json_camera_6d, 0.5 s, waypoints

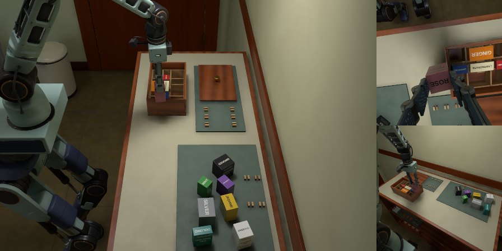R -109 -161 1409, 0 71 70, -14 -70 71, 43. Base. Camera 1077, 1 -71 -71
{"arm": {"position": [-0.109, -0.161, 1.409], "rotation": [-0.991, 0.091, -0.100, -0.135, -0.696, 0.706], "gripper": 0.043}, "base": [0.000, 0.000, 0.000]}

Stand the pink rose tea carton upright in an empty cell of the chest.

{"arm": {"position": [-0.135, -0.189, 1.464], "rotation": [-1.000, 0.002, -0.012, -0.010, -0.704, 0.710], "gripper": 0.031}, "base": [0.000, 0.000, 0.000]}
